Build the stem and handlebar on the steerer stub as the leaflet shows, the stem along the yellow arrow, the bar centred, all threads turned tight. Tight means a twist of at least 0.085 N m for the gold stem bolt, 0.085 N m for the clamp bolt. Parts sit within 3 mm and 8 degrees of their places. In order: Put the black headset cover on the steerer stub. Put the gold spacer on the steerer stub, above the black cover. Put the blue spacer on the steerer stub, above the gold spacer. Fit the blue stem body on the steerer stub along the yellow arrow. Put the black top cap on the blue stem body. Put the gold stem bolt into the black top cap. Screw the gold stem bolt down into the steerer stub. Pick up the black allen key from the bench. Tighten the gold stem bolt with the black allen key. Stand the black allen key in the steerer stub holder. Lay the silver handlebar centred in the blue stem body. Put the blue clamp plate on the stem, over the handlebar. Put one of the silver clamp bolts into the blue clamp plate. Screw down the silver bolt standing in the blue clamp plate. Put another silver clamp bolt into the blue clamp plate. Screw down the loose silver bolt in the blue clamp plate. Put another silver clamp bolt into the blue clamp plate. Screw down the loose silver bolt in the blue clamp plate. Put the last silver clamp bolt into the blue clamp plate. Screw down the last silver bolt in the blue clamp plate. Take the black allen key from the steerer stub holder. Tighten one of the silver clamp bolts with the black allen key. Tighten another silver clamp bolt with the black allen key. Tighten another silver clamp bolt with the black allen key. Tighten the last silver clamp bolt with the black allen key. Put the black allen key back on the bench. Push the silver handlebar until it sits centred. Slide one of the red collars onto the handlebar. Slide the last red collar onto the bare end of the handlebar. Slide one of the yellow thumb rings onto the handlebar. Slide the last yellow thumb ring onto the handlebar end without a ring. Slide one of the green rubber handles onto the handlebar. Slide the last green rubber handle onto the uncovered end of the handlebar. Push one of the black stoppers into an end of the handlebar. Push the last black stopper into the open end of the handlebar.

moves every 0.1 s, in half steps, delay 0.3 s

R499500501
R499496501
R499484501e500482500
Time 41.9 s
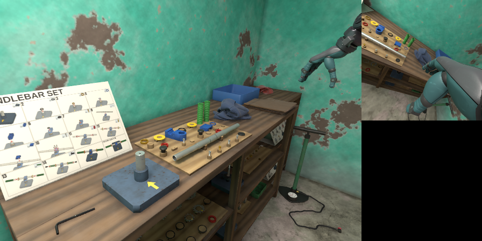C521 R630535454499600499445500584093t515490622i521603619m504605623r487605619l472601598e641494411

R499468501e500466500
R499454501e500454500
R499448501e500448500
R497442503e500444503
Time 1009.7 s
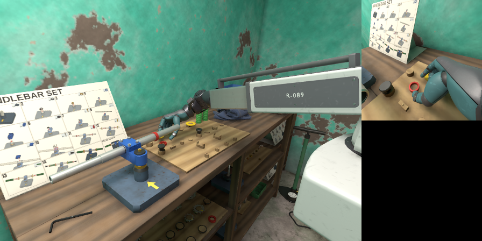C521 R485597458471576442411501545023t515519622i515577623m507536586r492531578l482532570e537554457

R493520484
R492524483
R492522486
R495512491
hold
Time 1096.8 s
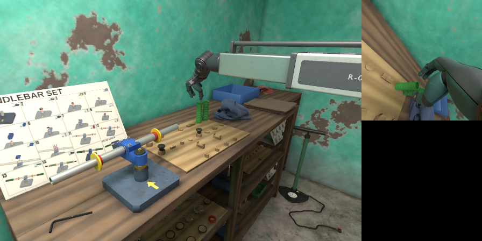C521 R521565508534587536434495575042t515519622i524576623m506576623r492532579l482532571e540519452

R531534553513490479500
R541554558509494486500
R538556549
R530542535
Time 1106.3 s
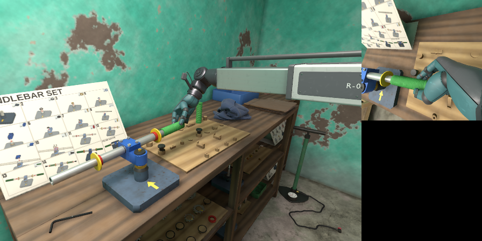C521 R496578441486551415441565548024t515526622i524564623m506566623r492529564l483531557e538533452

R495498494
R499498499500500500500
hold
hold
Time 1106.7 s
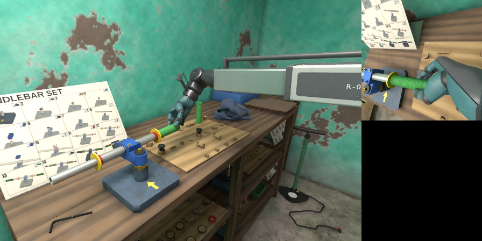C521 R493578438486550415441565548024t515526622i523564623m506566623r492529564l483531557e536533449

Rt502510497i500496499m500496498r500500499
Rt501500500i500499500m500499500r500500501l500500501
Rt500499500i500501500m500501500r499500500l499500500
Rr500500499l500500499
Rt500499500i500501500m500501500r500500499l501500500
R501500501i500501500m500501500l501500500
Rt500495500i500505500m500505500r500500501l501500501
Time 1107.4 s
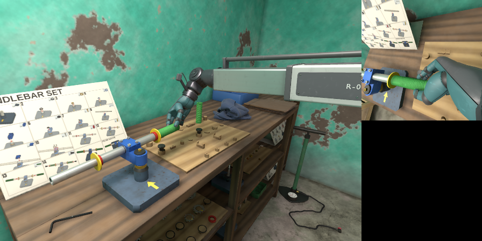C521 R493577437486550415441565548027t515524622i524565623m506567623r492528564l482531557e536533449

Rt500493500i500515500m500508500r500500505l500500505
Ri500513500m500508500r500501509l500500509
Rt500498500i500506499r500501507l500501510
Ri500499499l500501506
Rr500501503l500502504
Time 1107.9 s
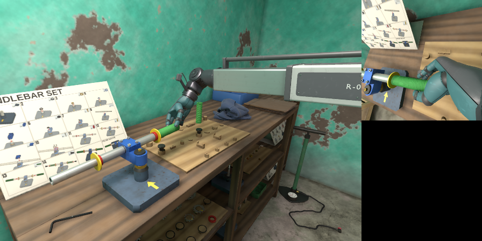C521 R493578437486550415441565548040t515519622i524575624m506573623r492528567l482531559e536533449

R503494509i500499500r499501503l500501502
R505486523r499501503l500501502
R506482533r499501502l500500502
R506480536r500501502
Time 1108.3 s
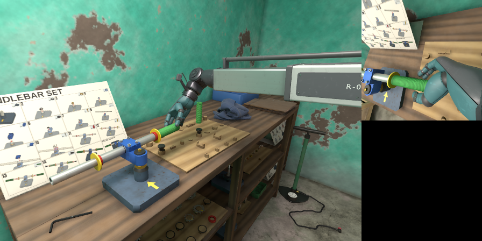C521 R493577438486550415441565548044t515518622i524576623m506577623r492530574l482532567e536532449

R506484527
R504492513l500500502
R501498504
hold
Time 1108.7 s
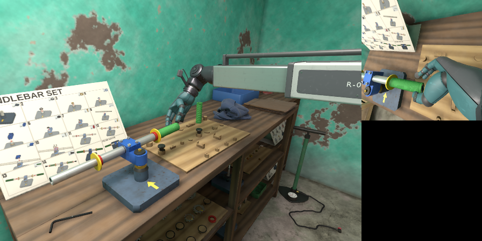C521 R494574444486550415441565548044t515518622i524576623m506577623r491531578l482532569e537529455

hold
R504474499
R512446492
R532430476
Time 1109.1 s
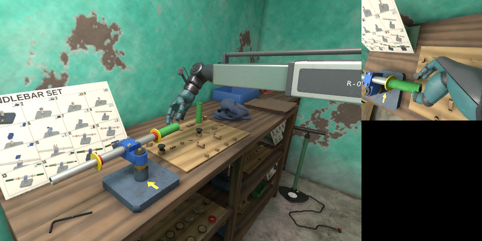C521 R494573445486550415441565548044t515518622i524576623m506577623r491531578l482532570e537529456

R551426463
R551436463
R541454470
R522476482
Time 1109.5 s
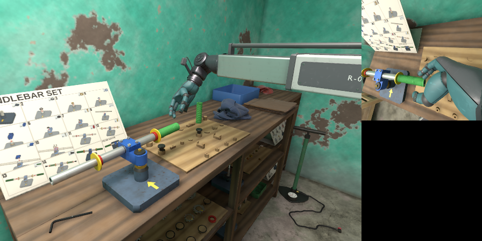C521 R500559440485551415441565549044t515518622i524576623m506577623r491531578l482532570e543517450

hold
hold
hold
hold
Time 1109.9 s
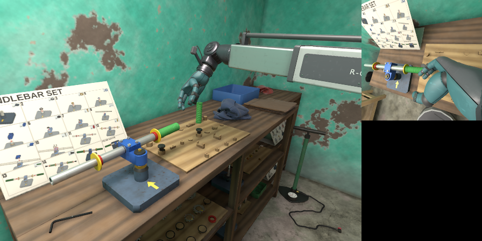C521 R506553435485551415441565548044t515518622i524576623m506577623r491531578l482532570e548511446

B505505500
B514514500
B524524500
B533532500
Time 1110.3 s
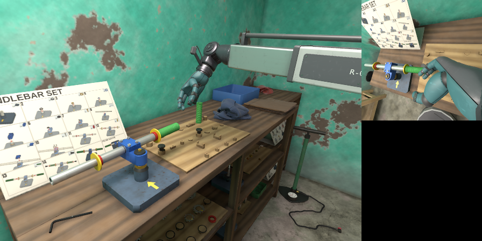C521 R506553436486550415441565548044t515518622i524576623m506577623r491531578l482532570e548512446

B538538500
B541541499
B541541499
R501500501 B539538500
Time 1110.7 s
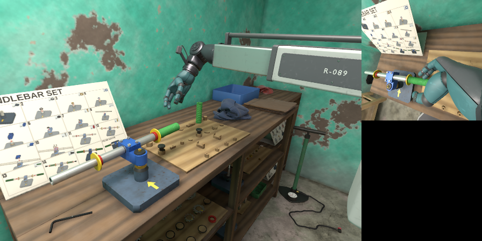C521 R486553440486550415441565548044t515518622i524576623m506577623r491531578l482532570e528512450

B533533500
B526526500
B517517500
hold
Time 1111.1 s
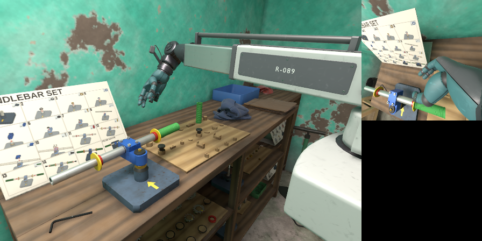C521 R463553444486550415441565548044t515518622i524576623m506577623r491531578l482532570e506512455

hold
R507496502503500500500t500501500
R514504515509502497500m500499500
R524508529520504495500
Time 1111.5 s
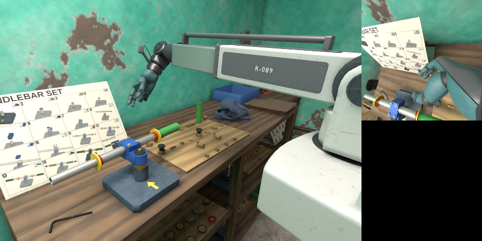C521 R457553445486550415441565548044t515518622i524576623m506577623r491531578l482532570e500512456

R538508541529504492500
R547510547533502491500
R546510550534502490500
R545510548534502490500
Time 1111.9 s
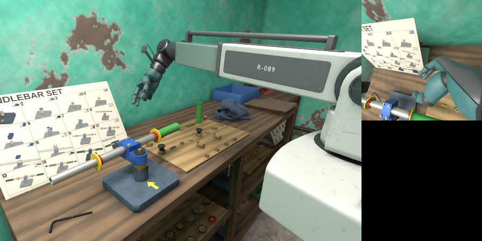C521 R463555451486562423445560558043t515519622i524576623m506576623r491531578l482532570e503509455

R547512547534498490500
R547512547536498488500
R545512548534498487500
R544512547534496487500
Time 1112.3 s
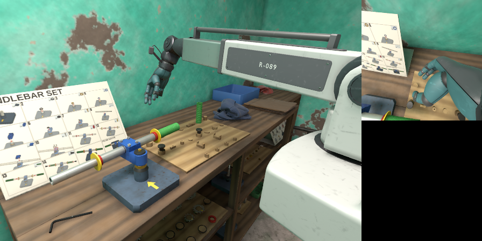C521 R473558462491580441449547572043t515519622i524576623m506576623r491531578l482532570e510507453

R544514547534494484500
R542514545534492484500
R542514545532492484500
R542514545532492484500
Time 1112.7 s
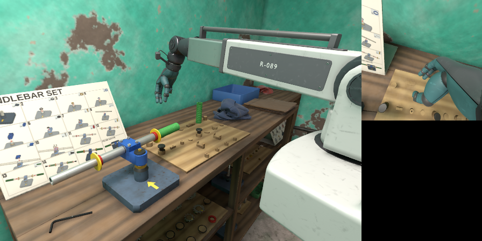C521 R483561473501593463450533581042t515519622i524576623m506576623r491531578l482532570e514507450

R542514545533490483500
R541514544532488481500
R541514544530488483500
R541516544530488483500
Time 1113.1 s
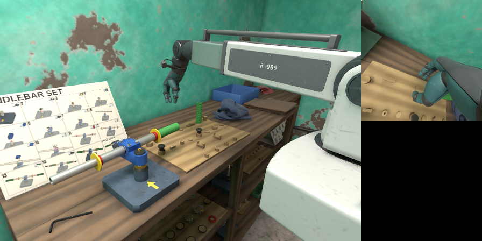C521 R493564483514598487448519583042t515519622i524576623m506576623r491531578l482532570e518510448

R541516544529488481500
R541514544528488480500
R540516542528486480500
R540518542528484480500
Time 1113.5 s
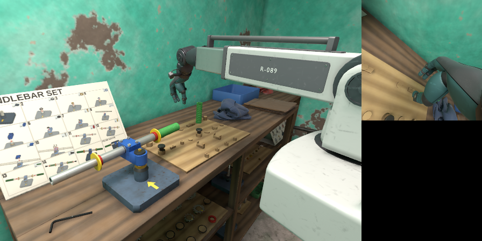C521 R502567494528596510442508581042t515519622i524576623m506576623r491531578l482532570e521515447

R541518544526484478500
R541516544526484478500
R540516542526484478500
R540520542523486478500
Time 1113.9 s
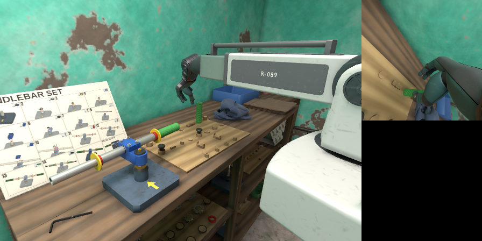C521 R512571504539586532434502575042t515519622i524576623m506576623r491531578l482532570e526523448

R536526538516488485500
R527526532510492490500
R518516519
hold
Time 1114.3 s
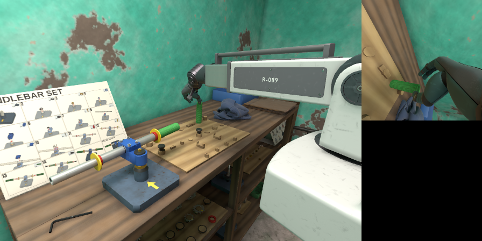C521 R520575513546573550426501568042t515519622i524576623m506576623r491531578l482532570e531531450

hold
R499502501
hold
hold
hold
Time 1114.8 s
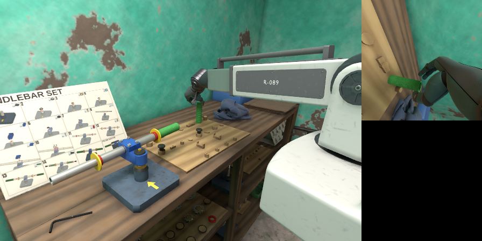C521 R523577515547571552426501567042t515519622i524576623m506576623r491531578l482532570e533534451

R499500501
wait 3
R505512509
R511522517
R513526520
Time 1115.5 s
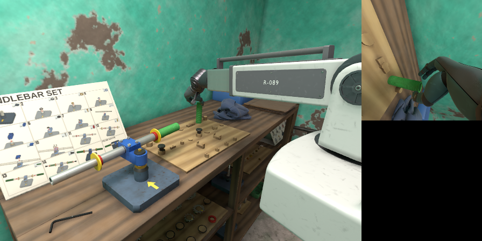C521 R522577516547571552426501567042t515519622i524576623m506576623r491531578l482532570e532534451

R512524519
R508514512
hold
hold
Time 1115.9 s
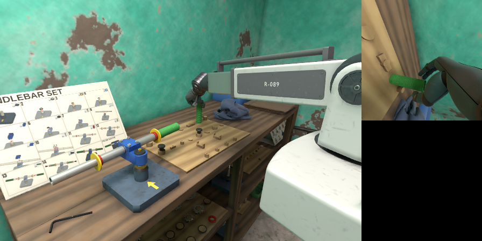C521 R525582519547571552426501567042t515519622i524576623m506576623r491531578l482532570e534538455

Rt500502500i500498500m500498500
Rt500505500i500495500m500495500
Ri500495500
Rt500505500i500495500m500495500
Rt500505500i500495500m500495500
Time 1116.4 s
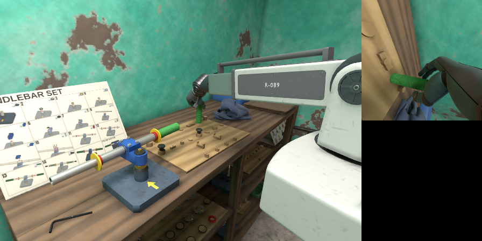C521 R525582520547571552426501567041t515519622i524575623m506575623r491531578l482532570e535538455

Rt500505500i500495500m500495500
Rt500505500i500495500m500495500
Rt500500499i500496500m500500499
Rt501508497m500497498r500500499l501500500
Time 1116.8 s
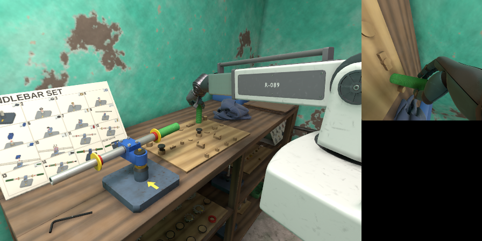C521 R525582520547571552426501567028t515525622i524568623m506568623r491531578l482532570e535538455

Rt502515495i499494498m500493497r500499496l501499497
Rt502521493i499492497m500491497l502499496
Rt502519494i499491497r500499496
Rm499491497r500499496l502500496
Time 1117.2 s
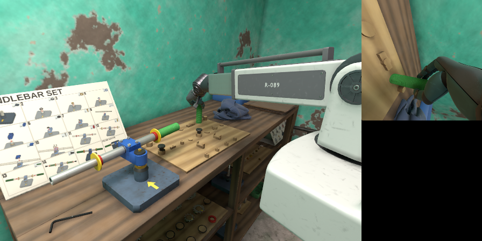C521 R525582520547571552426501567026t515526622i524567623m506568622r491531577l482532569e535538455

Rr500499496l502500496
Rr500499496
R500496500r500499496l501499496
R500482500
R499464501r500499496l500500497
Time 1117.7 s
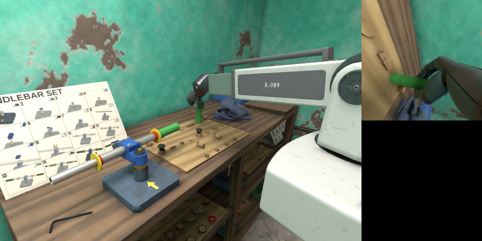C521 R525582520547571552426501567025t515527621i524567622m506567622r492530572l484531563e535538455

R500456503r500499496l500500498
R500452500
R492442488500500497500r500500496l500501498
R485434475499498496500
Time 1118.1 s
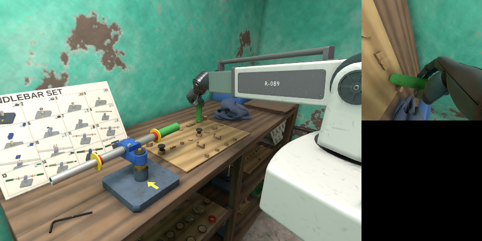C521 R525577520547571552426501567025t515527621i524567622m506567622r492529569l484530559e535533455

R479428465499494493500
R473430457497494491500r500500497
R465440448498492489500
R461452441498490486500
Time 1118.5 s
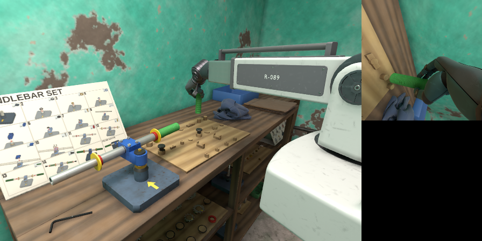C521 R523564516548571552425503566025t515527621i524567622m506567622r492528565l483531557e532521450

R457468433496488484500
R456482429496488481500
R453494426498486480500
R452500425498486480500
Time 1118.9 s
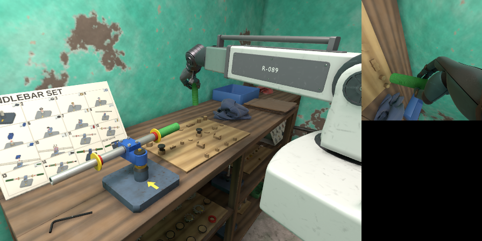C521 R514551503550567555421511560025t515527621i524567622m506567622r492528564l483531556e525511439

R452502425496486479500t501517494i498490498m500491497
R453502426499486479500
R454502425499486479500
R453504423499486479500
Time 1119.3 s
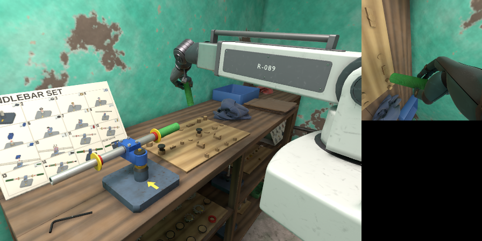C521 R506549489553561559418522552025t515527621i524567622m506567622r492528564l483531556e519510428

R452504425501486480500
R453502426501486480500
R453502426501486480500
R453504426502486482500
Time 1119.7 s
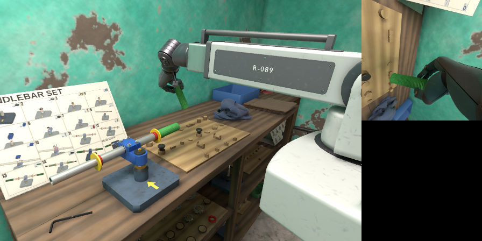C521 R494549470556550566417538542025t515527621i524567623m506567622r492528564l483531556e507511410

R454504425503486480500
R454504425503488480500
R454502425505488482500
R454502428505488482500
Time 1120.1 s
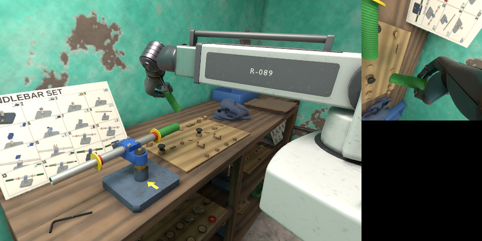C521 R483549453555541573420549533025t515527621i524567623m506567622r492528564l483531556e498513395

R454502428505488482500
R456504426505486482500
R456504426508486482500t500517495
R456502426509488483500
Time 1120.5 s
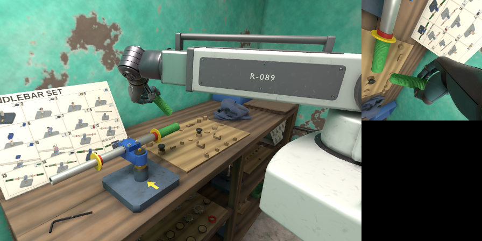C521 R473549436553529580424559528025t515527621i524567623m506567622r492528564l483531556e488515380

R454502425509488483500
R454502425509488483500
R454504428509488483500
R454504428509488483500
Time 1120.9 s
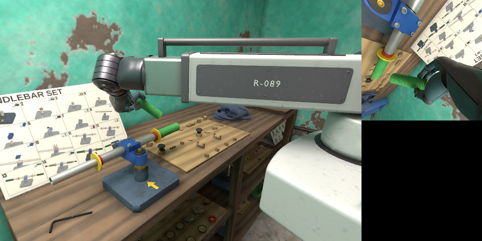C521 R464549421548518586430567525025t514527621i524567623m506567622r492528564l483531556e482518368

R456502426509488486500
R456502426510490488500
R456502429512490486500
R454502428512488486500
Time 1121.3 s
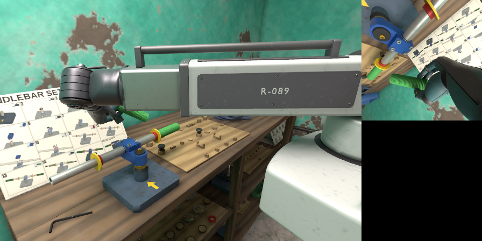C521 R452550402540505592437574524025t514527622i524567623m506567622r492528564l483531556e471522348

R456502426512488486500
R456502426513490488500
R454502428513488488500
R456502429513488491500
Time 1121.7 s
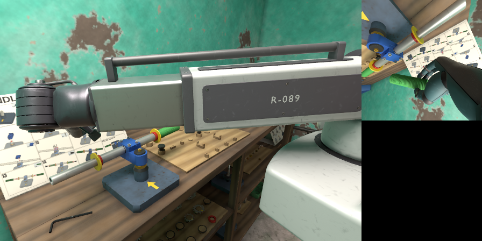C521 R441550385532492595443578525025t514527622i524567623m506567622r492528564l483531556e463527332

R456502429513490491500
R456502426515490489500t503517495
R454502428516488491500
R456504429514488492500
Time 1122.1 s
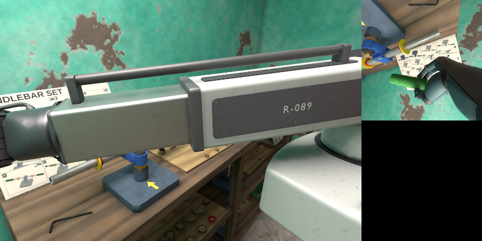C521 R431550369522480595447580529025t514527622i524567623m506567622r492528564l483531556e455532316

R456510429513490493500
R457520431514490495500
R461536438513492496500
R467550444510492496500
